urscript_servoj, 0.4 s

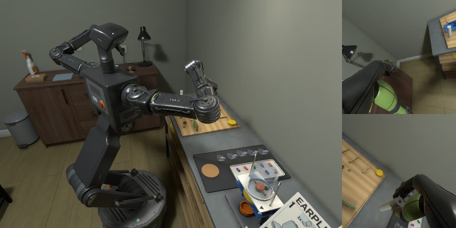R joints 109 73 -89 130 70 -96 79, 412 -318 293, 0 0 -100, 89 -45 0, 12, tips 15 32 124, 24 59 125, 6 60 125, -10 43 56, -22 42 51. L joints 62 115 -35 111 108 -76 7, 313 483 385, 0 0 -100, -100 0 0, 96, tips 15 12 123, 21 -106 124, 4 -106 125, -13 -107 122, -28 -104 102. Torso joints 392. Base. Camera -376 -891 815, 56 62 -55, 73 -68 -3
servoj([1.8937, 1.2822, -1.5456, 2.2612, 1.2172, -1.6695, 1.3741]) # right
rq_move(222) # right
set_thumb([0.015, 0.032, 0.124]) # right
set_index([0.024, 0.059, 0.125]) # right
set_middle([0.006, 0.060, 0.125]) # right
set_ring([-0.010, 0.043, 0.056]) # right
set_little([-0.022, 0.042, 0.051]) # right
servoj([1.0842, 1.9987, -0.6051, 1.9453, 1.8935, -1.3198, 0.1175]) # left
rq_move(0) # left
set_thumb([0.015, 0.012, 0.123]) # left
set_index([0.021, -0.106, 0.124]) # left
set_middle([0.004, -0.106, 0.125]) # left
set_ring([-0.013, -0.107, 0.122]) # left
set_little([-0.028, -0.104, 0.102]) # left
set_torso([0.392])
set_base([0.000, 0.000, 0.0000])

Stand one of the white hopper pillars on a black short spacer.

servoj([1.9516, 1.5528, -1.4447, 2.2424, 1.2851, -1.7289, 1.1245]) # right
rq_move(254) # right
set_thumb([0.016, 0.048, 0.119]) # right
set_index([0.022, 0.050, 0.122]) # right
set_middle([0.006, 0.052, 0.121]) # right
set_ring([-0.010, 0.042, 0.056]) # right
set_little([-0.021, 0.042, 0.051]) # right
servoj([1.0837, 1.9986, -0.6040, 1.9454, 1.8928, -1.3201, 0.1179]) # left
set_base([0.000, 0.000, -0.0001])
